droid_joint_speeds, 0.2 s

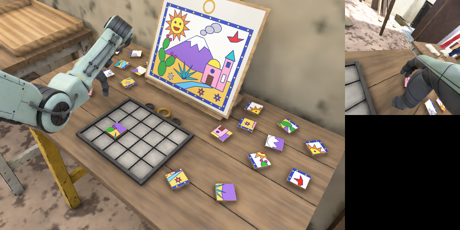R joints -15 30 73 38 -110 -94, 556 248 60, -1 -1 -100, -51 86 0, 76, tips 19 8 149, 31 104 150, 9 104 150, -13 48 79. Torso joints 708. Base. Camera 118 -471 674, 57 46 -68, 62 -78 0

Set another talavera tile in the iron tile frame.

[-0.32, 0.48, -0.84, -0.10, 0.18, -0.44, 0.34, 0.000, 0.000, 0.000, 0.000, 0.000, 0.000, 0.000, 0.000, 0.000, 0.000, 0.000, 0.000, 0.000, 0.000, 0.000, 0.00]
